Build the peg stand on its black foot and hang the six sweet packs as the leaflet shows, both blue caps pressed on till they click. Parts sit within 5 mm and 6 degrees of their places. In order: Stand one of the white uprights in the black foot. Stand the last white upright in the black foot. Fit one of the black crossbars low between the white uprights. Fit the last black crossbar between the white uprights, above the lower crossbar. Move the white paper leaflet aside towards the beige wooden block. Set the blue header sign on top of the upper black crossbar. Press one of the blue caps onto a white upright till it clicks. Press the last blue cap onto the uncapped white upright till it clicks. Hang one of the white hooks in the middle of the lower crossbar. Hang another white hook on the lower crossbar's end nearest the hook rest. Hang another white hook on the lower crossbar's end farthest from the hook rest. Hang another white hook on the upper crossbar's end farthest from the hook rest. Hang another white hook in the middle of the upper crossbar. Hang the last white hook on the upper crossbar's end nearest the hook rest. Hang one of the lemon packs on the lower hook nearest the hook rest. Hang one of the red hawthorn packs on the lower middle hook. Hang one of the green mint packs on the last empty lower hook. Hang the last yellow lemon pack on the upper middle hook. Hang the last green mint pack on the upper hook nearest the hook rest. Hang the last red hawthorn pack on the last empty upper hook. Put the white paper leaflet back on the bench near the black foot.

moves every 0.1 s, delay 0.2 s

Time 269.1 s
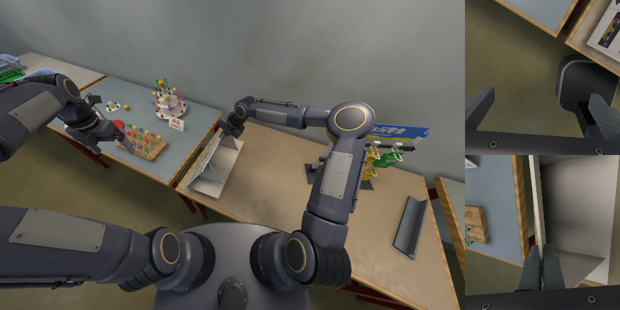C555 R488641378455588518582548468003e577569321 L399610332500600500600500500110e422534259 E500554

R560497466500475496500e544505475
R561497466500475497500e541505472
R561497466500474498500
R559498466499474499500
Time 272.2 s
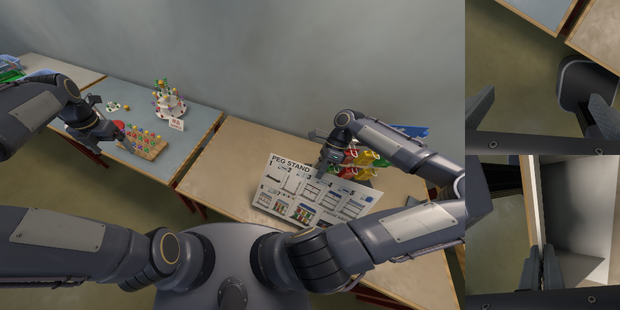C555 R587640323479587455536549579003e624575276 L399610333500600500600500500110e421534259 E500554

R499510499
R499506498
R500502499
R500500499
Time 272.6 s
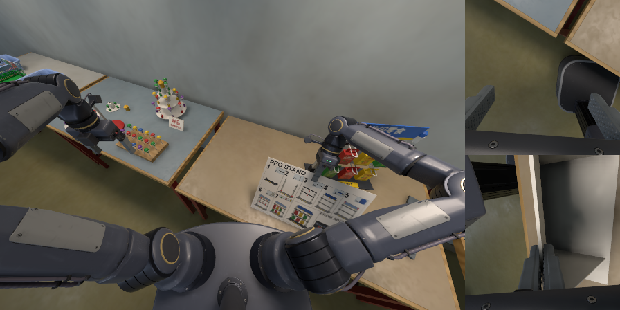C555 R586647323479587454536550579003e625578279 L399610333500600500600500500110e421534259 E500554

hold
hold
R500499499500500500531
hold
hold
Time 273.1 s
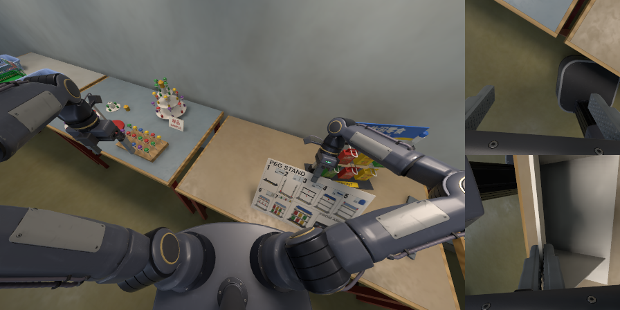C555 R586648323479587454536550579003e625578279 L399610333500600500600500500110e421534259 E500554

hold
hold
hold
R500497500
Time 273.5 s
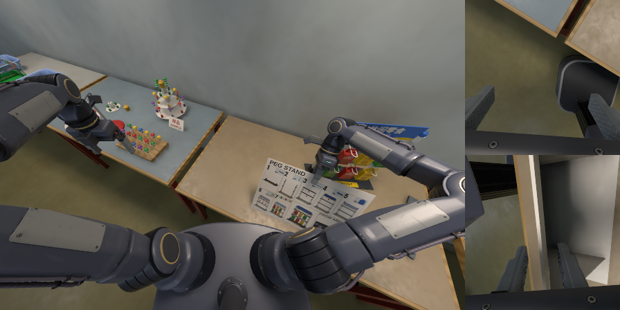C555 R586648323479587454536550579034e625578279 L399610333500600500600500500110e421534259 E500554

R501493502
R503486506e498499503
R505477511e495494505
R510472512501503499500e489481502
R516471508503507496500e487472492
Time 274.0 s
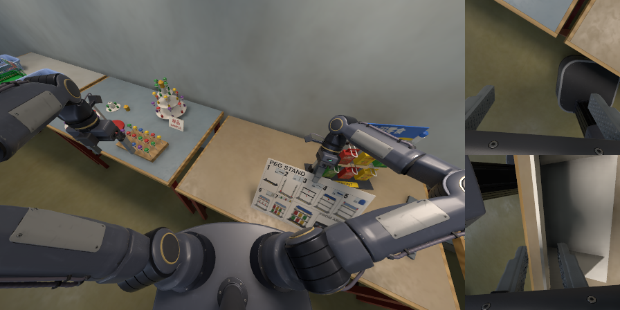C555 R587646324480587454536550579034e625578279 L399610333500600500600500500110e421534259 E500554

R527474499506514491540e489469476
R539477490510523487540e488465458
R545480482512528485540
R544481478513530486540
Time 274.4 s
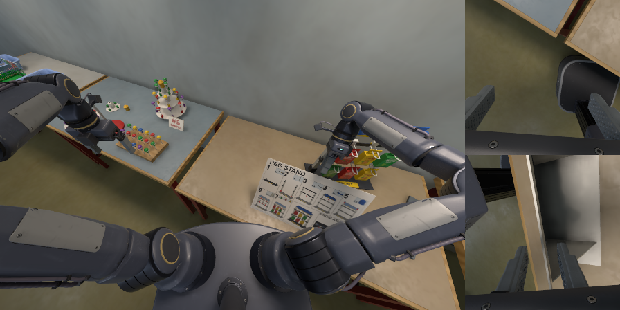C555 R592636328480589458543546577034e620568275 L399610332500600500600500500110e421534259 E500554

R539482477513530488540e456454454
R537481475513530490540e435446468
R532482475513528492532e416446494
R530483476513528493500e410455517
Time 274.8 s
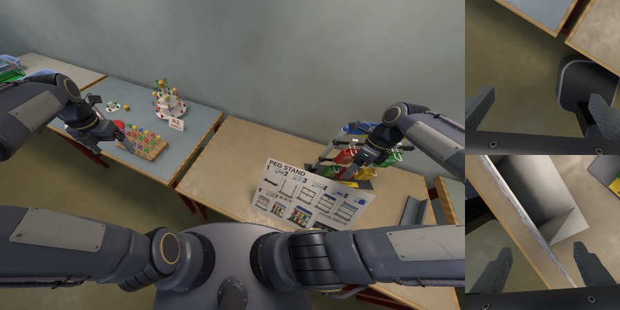C555 R612626320487598485582519554078e608550254 L399610333500600500600500500110e421534259 E500554

R529483476514529494500e420470526
R527480476515529495500
R524480474515529497500
R519483478513524498500
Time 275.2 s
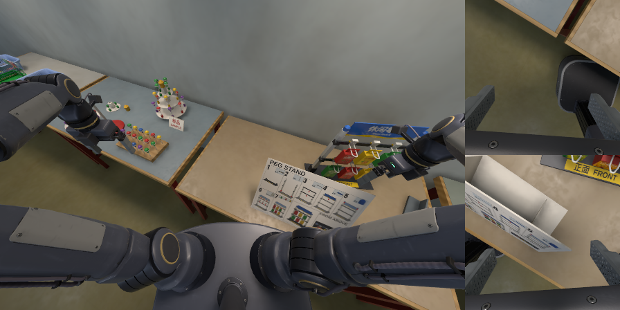C555 R625620310496600507598503519110e574532257 L399610333500600500600500500110e421534259 E500554

R512488485510517499500e486498500
R506494493
R502498497502503500500
hold
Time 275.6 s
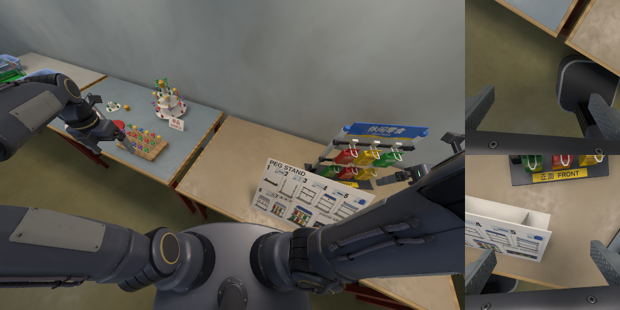C555 R633613302505597525599499485110e562529261 L399610333500600500600500500110e421534260 E500554

hold
R500500499
hold
hold
hold
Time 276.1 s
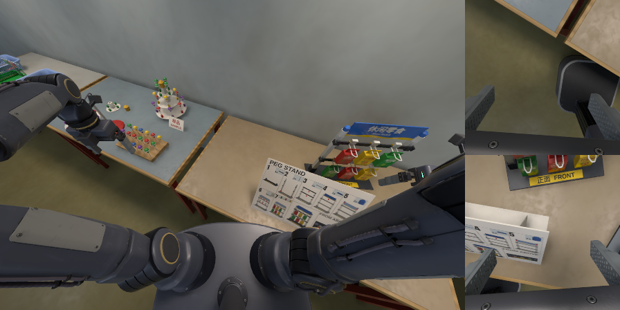C555 R633612301506596527598499483110e561529261 L399610333500600500600500500110e421534260 E500554

hold
hold
hold
hold
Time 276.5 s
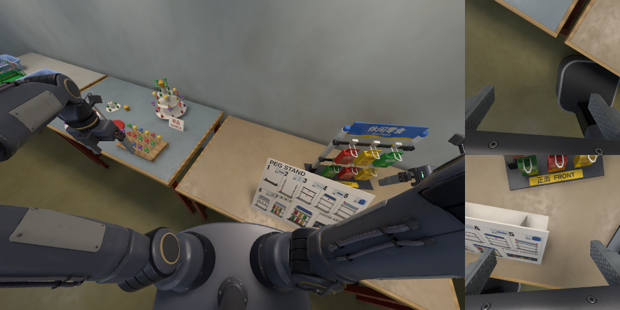C555 R633612301505596527599499483110e561529261 L399610333500600500600500500110e421534260 E500554

hold
hold
hold
hold
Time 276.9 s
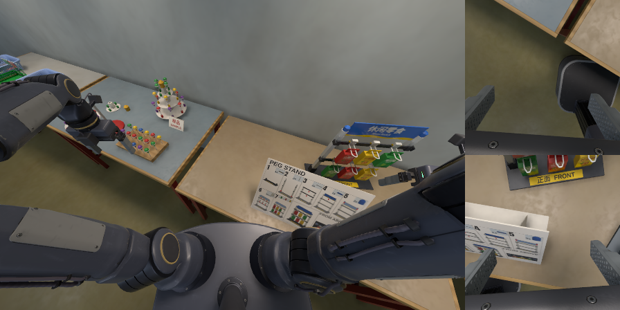C555 R633612301505596527599499483110e561529261 L399610333500600500600500500110e421534260 E500554

done
